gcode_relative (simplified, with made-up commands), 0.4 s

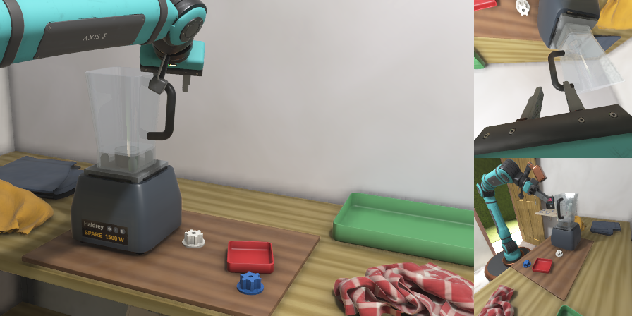R 604 -219 381, 77 8 -63, -6 100 6, 40. Camera -452 -322 539, 96 -3 -28, -2 -100 3

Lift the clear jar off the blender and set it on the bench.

G91 G1 X13.7 Y2.4 Z-11.0
